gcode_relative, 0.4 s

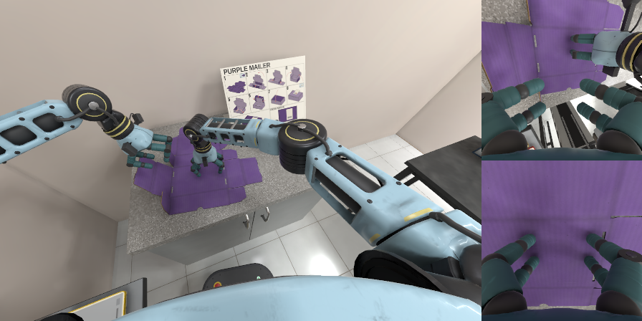R 518 55 15, 0 0 -100, 1 -100 0, 67, tips 19 -43 129, 19 41 129, -19 42 129, -19 -43 129. L 469 182 165, 0 -31 -95, 1 -95 31, 41, tips 19 29 113, 19 -28 113, -19 -29 113, -19 29 113. Base. Camera 124 -12 563, 60 -10 -79, -16 -99 0

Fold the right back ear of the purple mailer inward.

T1 G91 G1 X6.0 Y-12.5 Z41.5 A1.9 B0.1 C0.1 S40.4
T1 M100 (thumb) -0.5 18.8 -7.8
T1 M100 (index) 0.0 -18.0 -7.5
T1 M100 (middle) 0.0 -17.5 -7.7
T1 M100 (ring) 0.0 21.3 -7.6
T2 G91 G1 X1.1 Y-8.2 Z-1.9 A3.0 B0.0 C0.0 S85.5
T2 M100 (thumb) 0.0 22.1 17.3
T2 M100 (index) 0.0 -23.9 18.0
T2 M100 (middle) 0.0 -23.2 17.4
T2 M100 (ring) 0.0 23.3 18.3
M100 (base) -0.1 0.1 0.1
